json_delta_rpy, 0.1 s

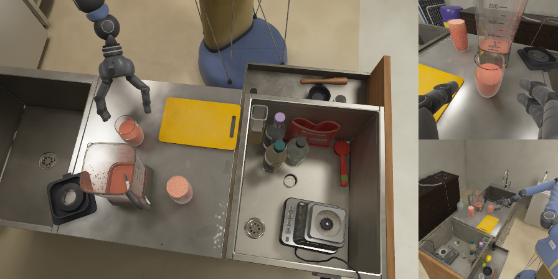R 341 -782 998, 71 -38 -59, -47 -88 0, 113, tips 0 -68 177, 15 67 178, -15 67 178. Camera 913 -792 2041, -30 15 -94, 60 80 -6

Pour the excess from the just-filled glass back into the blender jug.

{"arm": {"position": {"x": 0.4, "y": -0.2, "z": -0.2}, "grip": 0.68, "thumb": {"thumb_x": 0.0, "thumb_y": 6.1, "thumb_z": 0.0}, "index": {"index_x": 0.0, "index_y": -6.0, "index_z": 0.0}, "middle": {"middle_x": 0.0, "middle_y": -6.2, "middle_z": 0.0}}}
